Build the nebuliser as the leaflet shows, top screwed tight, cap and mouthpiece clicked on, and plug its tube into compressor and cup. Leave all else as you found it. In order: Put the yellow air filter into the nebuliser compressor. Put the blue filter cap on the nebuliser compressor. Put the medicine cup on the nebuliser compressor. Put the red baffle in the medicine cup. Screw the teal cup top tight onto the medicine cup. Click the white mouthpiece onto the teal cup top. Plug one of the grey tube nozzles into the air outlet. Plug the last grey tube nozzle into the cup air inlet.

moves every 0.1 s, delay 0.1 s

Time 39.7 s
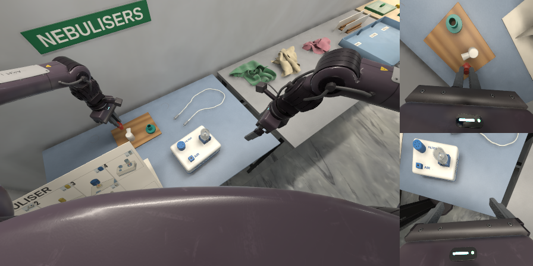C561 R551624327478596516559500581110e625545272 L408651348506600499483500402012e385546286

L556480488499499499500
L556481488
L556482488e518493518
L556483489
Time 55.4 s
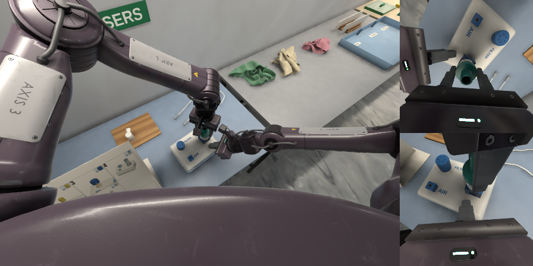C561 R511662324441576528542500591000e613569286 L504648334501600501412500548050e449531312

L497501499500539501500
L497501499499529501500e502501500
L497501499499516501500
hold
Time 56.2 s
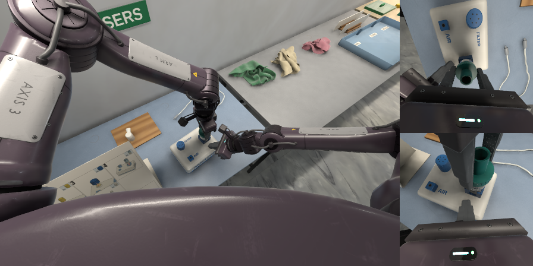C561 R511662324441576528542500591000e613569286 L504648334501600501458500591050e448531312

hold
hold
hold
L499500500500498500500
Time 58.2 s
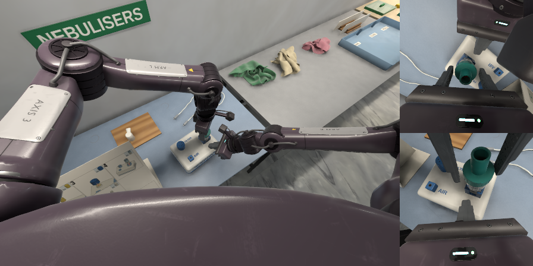C561 R511662324441576528542500591000e613569285 L505648334500600500477500403062e440551314

L499499501500460500500e502499500
L498501500499471500460e503495500
L499500500500485500460
L499500499500495500460
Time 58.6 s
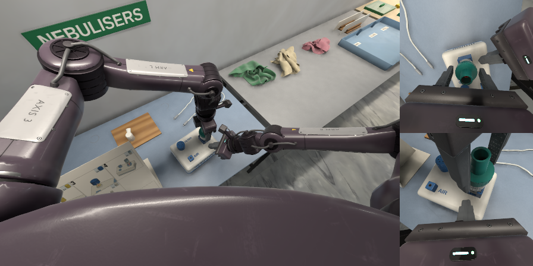C561 R511662324441576528542500591000e613569285 L505648335500600500537500407062e441550314

hold
L499500500500500499460
L499500500500501499490
L499500500500503500490
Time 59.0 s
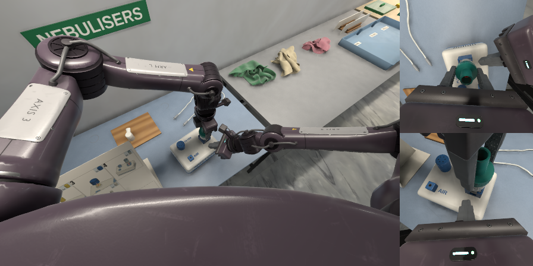C561 R511662324441576528542500591000e613569285 L505648335500600500541500409050e440550314

L499500500500513500490
L499500499500525500500
L499500498500537500500
L499500498500546500500
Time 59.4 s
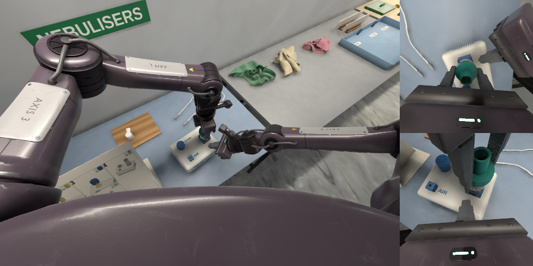C561 R511662324441576528542500591000e613569285 L505648335500600500522500402050e441548314

L499500498500550500500e507484500
L499500498500550500500
L498500498500550500500
L498500498499550500500e509484498
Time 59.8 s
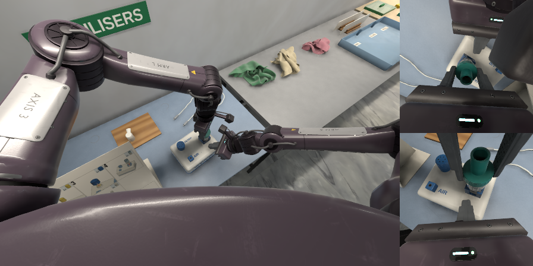C561 R511663324441576527542500591000e613569286 L505649334500600500452500413050e443543314

L498500498499550500500
L498500498500550500500
L497500498500551500500
L497500498499551500500
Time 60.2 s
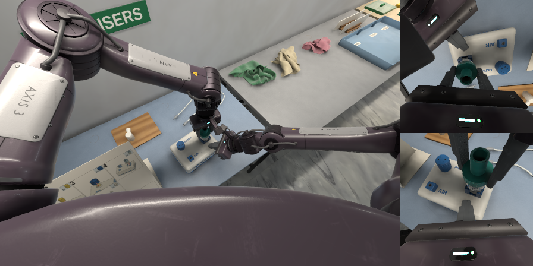C561 R511662324441576527542500591000e613569285 L505648334500600501405500470050e446536313

L497500498499550501500e508492498
L497500498500550501500e502500500
L496500499499550501500e501501500
L496500499499548501500e501501500
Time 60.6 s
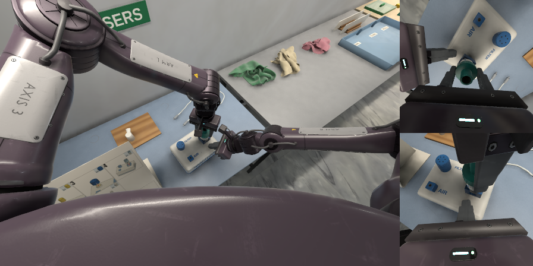C561 R511662324441576527542500591000e613569285 L505649334500600501411500545050e448532312

L496500499499539501500e502500500
L496500498499528501500e501501500
L496500498499518500500e501502500
L497500499500512500500e501501500
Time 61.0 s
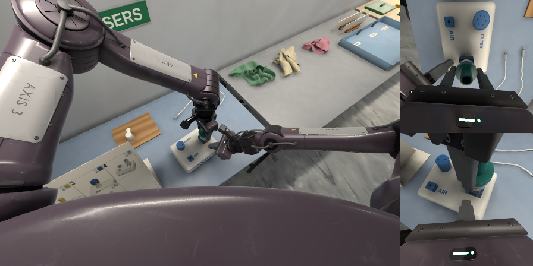C561 R511662324441576527542500591000e613569285 L504649334500600500448500585050e448532312

L498500500500508500500
hold
hold
hold
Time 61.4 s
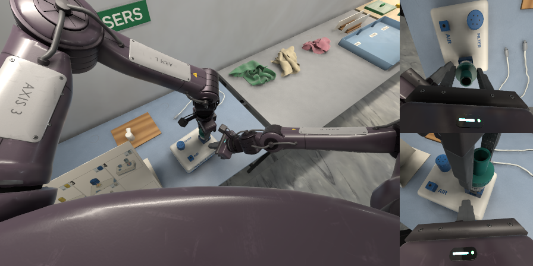C561 R511662324441576528542500591000e613569286 L504648334500600500456500590050e448532313

hold
hold
L499501500
hold
hold
L499501500500503500513
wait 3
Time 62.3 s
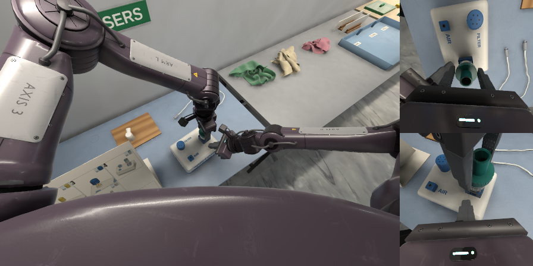C561 R511662325441576528542500591000e613569286 L504649334500600500457500590061e449532313

hold
L499499500
R502503498 L499493500
R505491497 L499482500
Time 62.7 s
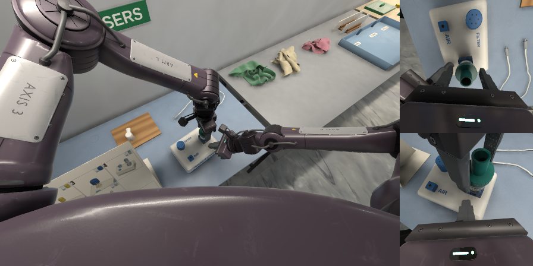C561 R511662324441576527542500591000e613569285 L504648334500600500458500591063e449532312

R512476494500499500500e514482488 L495474500500497500487
R520461492501497504500 L488470499500493500500
R530457489502495508500 L473479501500486500500
R538457488503493511500 L456496504500478499500
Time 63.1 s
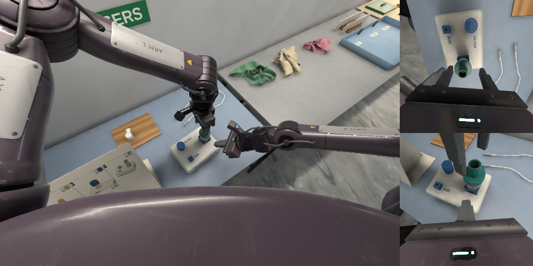C561 R518651321437574526539501592000e619562278 L500638334500600500452500588063e444526310

R541457487504492513500 L444509507499472499500
R539457485505492514500 L440514508498470499500e451519496
R536458484505492514500 L440514507499469500500e452520492
R531461483504493513500 L441514506499469501500
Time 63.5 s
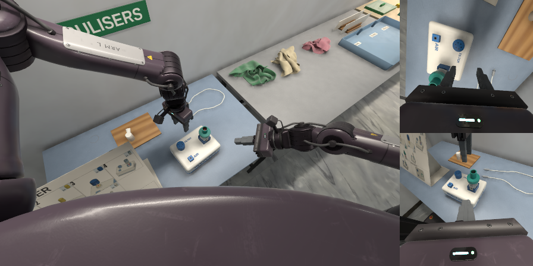C561 R536632316422558522529501596000e630552251 L477642338502600498420502560050e424529309

R525467484504495511500 L442513505499470501500e458520486
R517477489503496508500 L442514505499470500500e459522483
R509487494502497504500 L442516504499469500500
R503495498 L442517504499469501500
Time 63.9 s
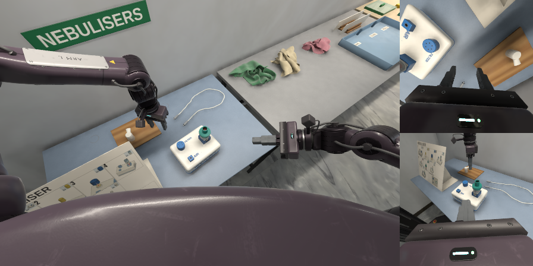C561 R546620311413546519522500598000e631548234 L451648341502600497401503516050e404537302

R500498499500500501500 L442516504500470501500e472520480
L443517502500470501500e473519479
L446516500500471501500
L453514500499475501500
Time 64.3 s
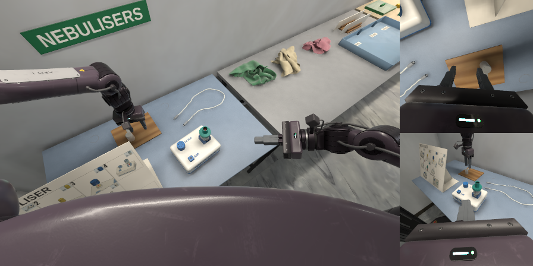C561 R547619310413545519521500598000e631548232 L427655342502600497405501470050e391545292

L464511501499481500500
L475507501500486500500
L485504500501492501500
hold
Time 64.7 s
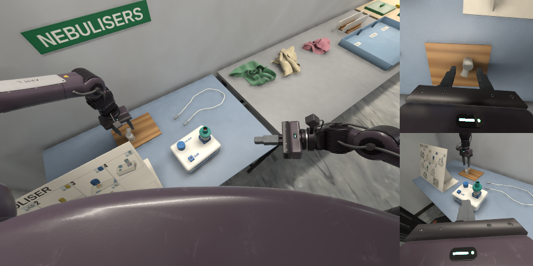C561 R547619310413545519521500598000e631548232 L412660343503600497416500446050e387548288

hold
L500499499500500500500
hold
L500500499
hold
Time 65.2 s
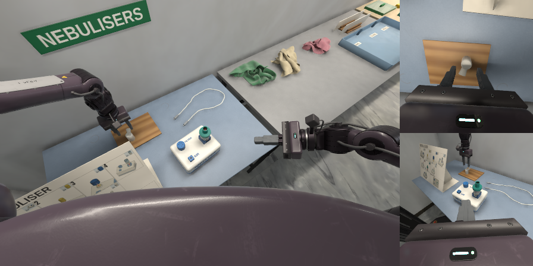C561 R547619310413545519521500598000e631548232 L411660343502600497417500445050e386549287

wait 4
R501500499 L501499498
hold
hold
hold
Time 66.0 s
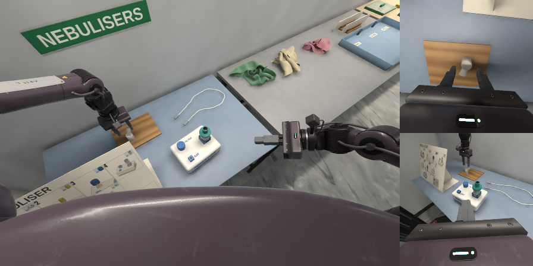C561 R547619310413545519521500598000e631548232 L412660342502600497417500445050e386549287

L500508499500499500500
L500518498
L499525498500499500500
L500525499500498500500
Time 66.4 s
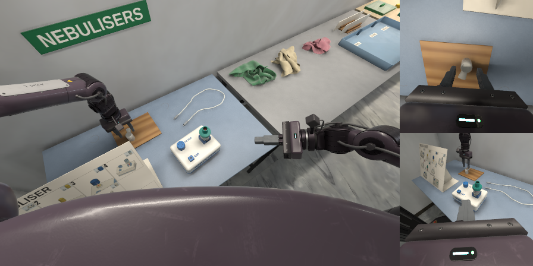C561 R547619310413545519521500598000e631548232 L412665342502600497417500444050e387551288

L500521499
L500514499
L500507499
hold
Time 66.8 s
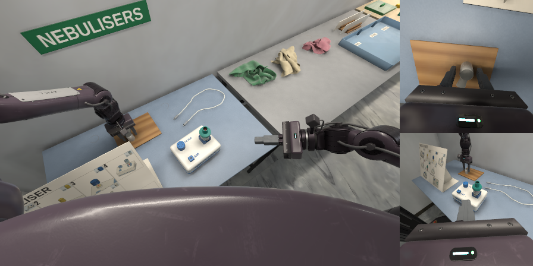C561 R547619310413545519521500598000e631548232 L412673342502600497418500443050e390556290

hold
L500499499500500500460
L500499499500500500460
L500499499500500500460
L500499499500500500460
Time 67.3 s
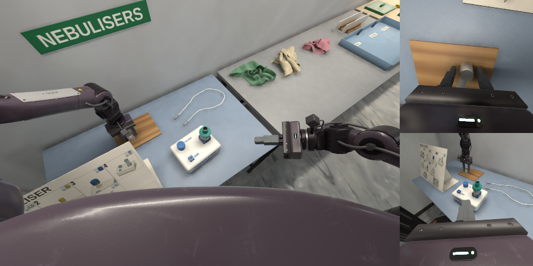C561 R547619310413545519521500598000e631548232 L412674342502600497418500443045e390556290

L500499499500500500469
hold
L499500499
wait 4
L502488498500501500500
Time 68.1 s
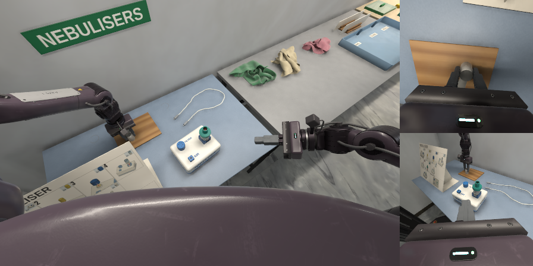C561 R547619310413545519521500598000e631548232 L412674342502600497418500443030e390556291

L506477498500504500500
L520473497500513500500e502483504
L535474495500523499500
L546475494500529499500
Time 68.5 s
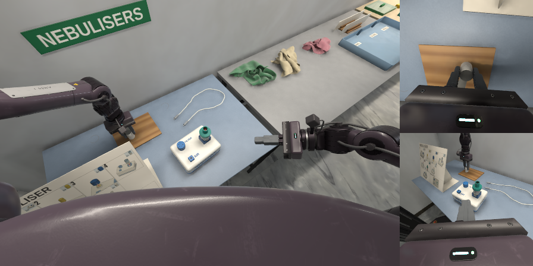C561 R547619310413545519521500598000e631548232 L416666342502600497413500450030e389551290

L551476494500532499500
L551477494500534499500
L549478493500534499500
L547478494501534499500e525484518
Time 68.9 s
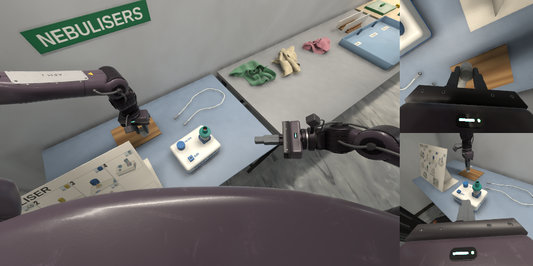C561 R547619310413545519521500598000e631548232 L437655339501600496400501496030e394545295

R499499498 L545479494501534499500
L542480495500534499500
L540481495500533499500
L538481496501533499500
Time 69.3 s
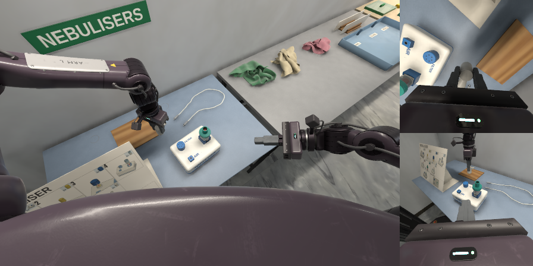C561 R547619310413545519521500598000e631548232 L457647337501600497412502547030e405538302

L535483496501534500500
L533483497501534500500
L532484497501533499500e529484507
L531484497501533499500
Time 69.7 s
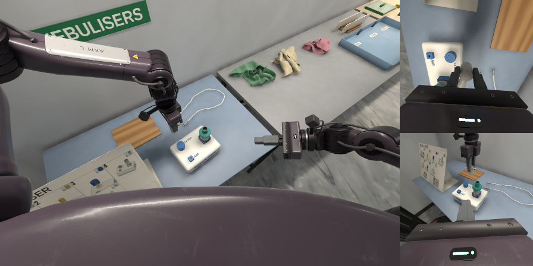C561 R547619310413545519521500598000e630548232 L473639336499600498447501585030e417532307

L531484497501534500500
L532483497501534500500
L532484497501534501500
L531484497501534501500
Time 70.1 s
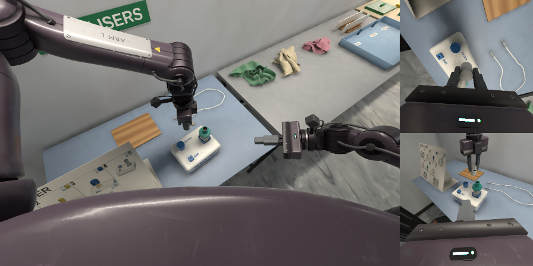C561 R547619310413545519521500598000e630548232 L488632335499600500495500600030e429525309

L531484497500533501500
L527487497500529500500
L522493497500524500500
L512503498500514500500
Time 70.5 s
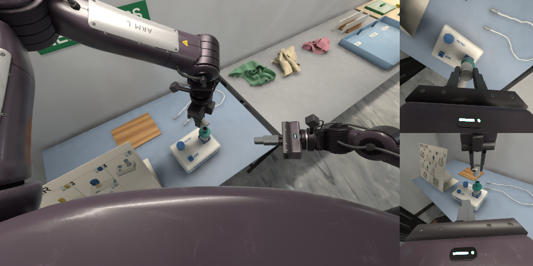C561 R547619310413545519521500598000e630548232 L501626334497600501543500590030e442519308

L504509499501505500500
L500508499
L499503499500501500500
hold
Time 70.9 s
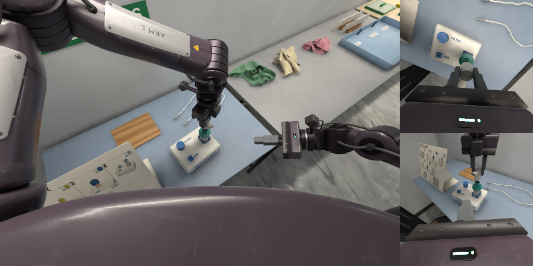C561 R546619310413545519521500598000e630548232 L505628334497600502555500584030e446520308

hold
hold
hold
L498499499
hold
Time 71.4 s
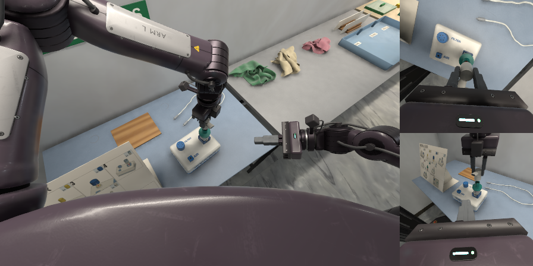C561 R547619310413545519521500598000e630548232 L505628334497600502556500583030e446520308

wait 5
L498499498
hold
hold
hold
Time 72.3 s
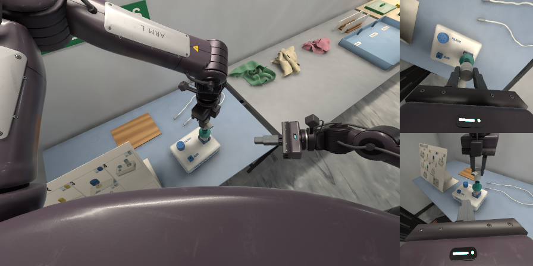C561 R547619310413545519521500598000e630548232 L504628334497600502555500583030e446520308

L499508499
L498516500
L498516500
L499512499
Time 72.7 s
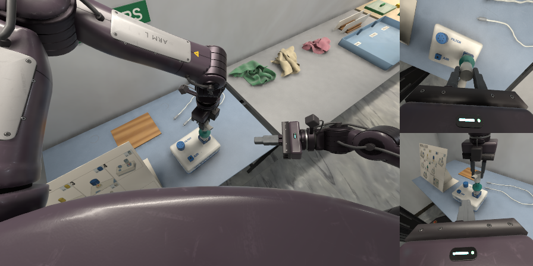C561 R547619310413545519521500598000e630548232 L504633334497600502555500583030e446522309

L499506499
L499502499
hold
hold
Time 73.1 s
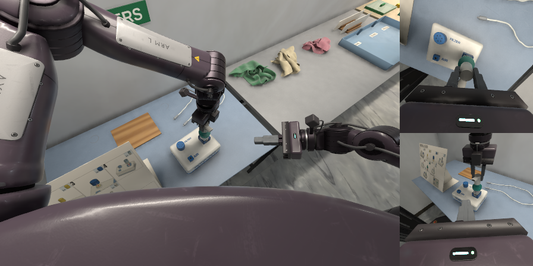C561 R547619310413545519521500598000e630548232 L504635334497600502555500583030e447524310

L498505498
L498511499
L498515499
L499517499
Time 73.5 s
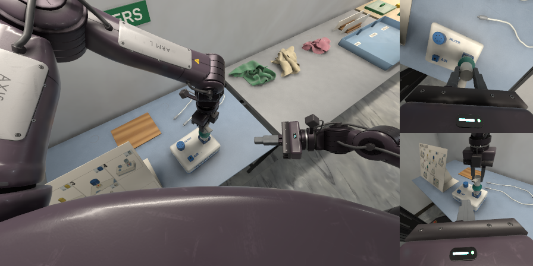C561 R547619310413545519521500598000e630548233 L504638335498600502555500583030e447526311

L498519498
L498520498
hold
hold
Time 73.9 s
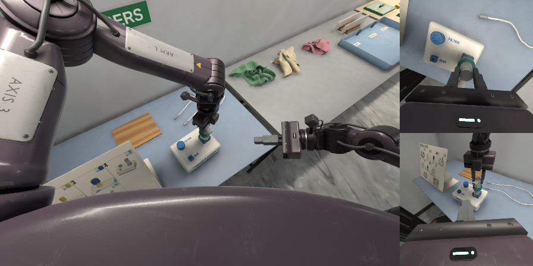C561 R547619311413545519521500598000e630548234 L505640336497600502555500583030e449528312

L497509499
L497502498
L498501498
L498501498
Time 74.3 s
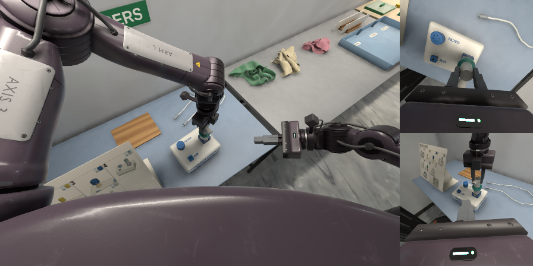C561 R547619311413545519521500598000e630548233 L504640335497600502556500583030e448528311

hold
hold
L498501498500499500514
hold
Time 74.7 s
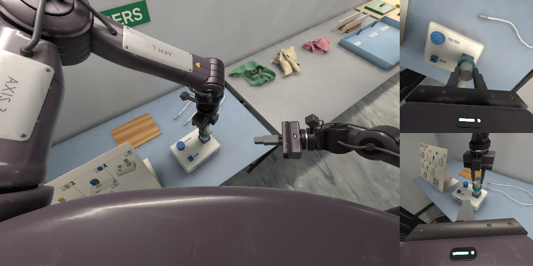C561 R547619310413545519521500598000e630548232 L504640335498600502555500583030e448527311

L498501499500500501500
hold
hold
hold
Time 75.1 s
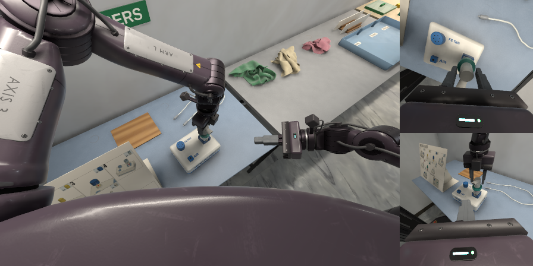C561 R547619310413545519521500598000e630548232 L504640334497600502555500583044e448528311

L499498498
L499491498
L499482499
L499476499
L499474499
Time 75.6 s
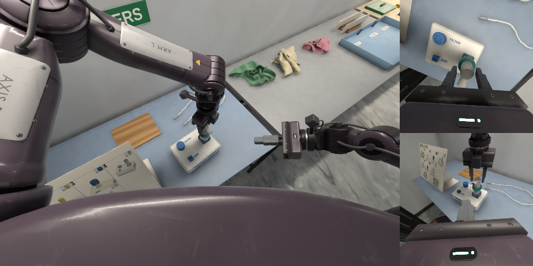C561 R547619310413545519521500598000e630548232 L504637334497600502555500583044e448525310

L499479499
L499485499
hold
L499498499
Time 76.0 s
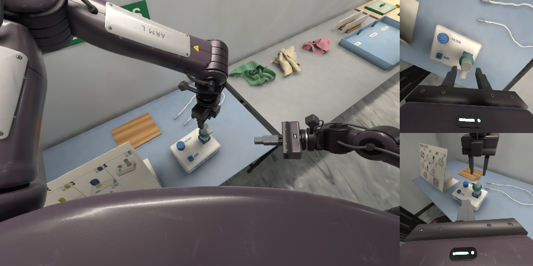C561 R547619310413545519521500598000e630548232 L504628334497600502555500583044e446520308

hold
hold
B500499500
B502493500
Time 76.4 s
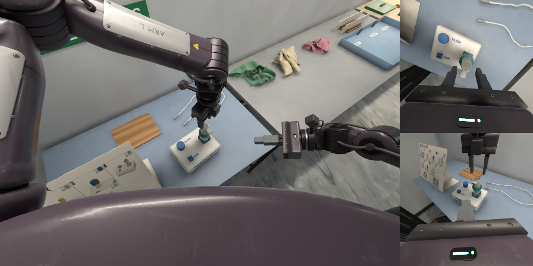C561 R547619310413545519521500598000e630548232 L504627334497600502555500583044e446520308

B506481500
B510469500
B513460500
B514456500
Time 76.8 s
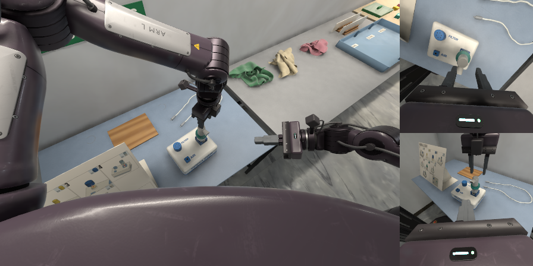C561 R548619311413545519521500598000e633548233 L505627335497600502555500583044e449520309

B513458501
B511465501
B508475500
B504488500
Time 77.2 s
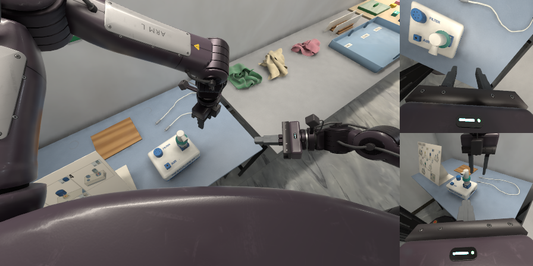C561 R546620310412544519521500598000e628547231 L503627334496600502555501583044e443520307

R495498498500500499500
hold
hold
hold
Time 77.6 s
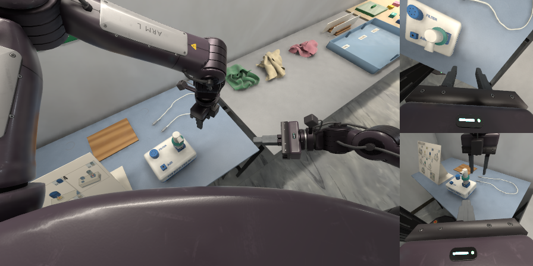C561 R546619310413545519521500598000e630548232 L503627334497600502555500583044e445520308

hold
hold
hold
hold
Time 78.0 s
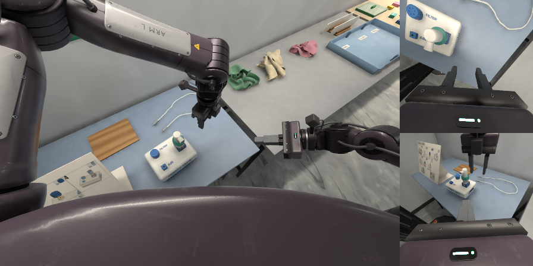C561 R547619310413545519521500598000e630548232 L504627334496600502555500583044e446520308

hold
L489501505499494500496
L480504513498486501500
L469507521498479502500
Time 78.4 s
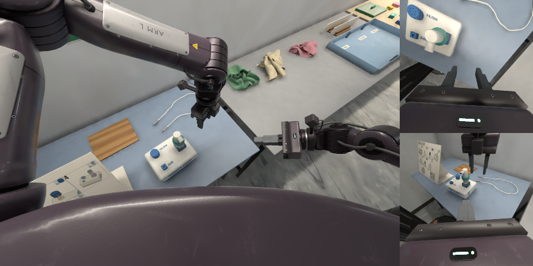C561 R547619310413545519521500598000e630548232 L503627335496600501552501585044e445520309

L461508526497474503500
L456512528497470503500
L456516526498468504500
L457520522499468505500
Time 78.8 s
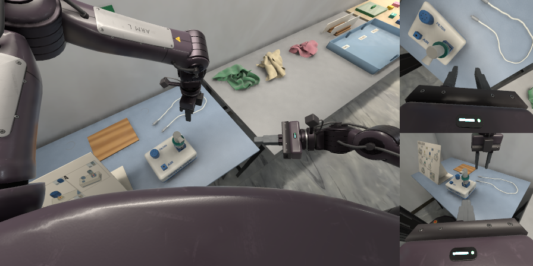C561 R547619310413545519521500598000e630548232 L487632346493600495516506598040e438526310

L461524518499468505500
L463529515500468505500
L464532512501468505500
L464535509502468506500
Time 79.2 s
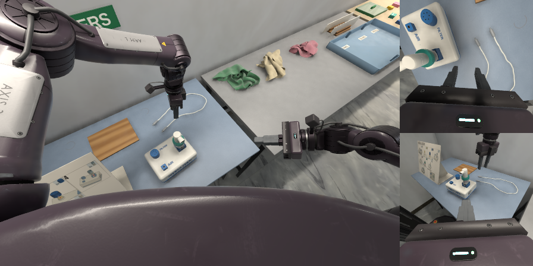C561 R547619310413545519521500598000e630548232 L470642355490599489467508594040e435536312

L467536508502469506500
L474536506502476505500e504539501
L483533503501484503500
L490527500501491502500
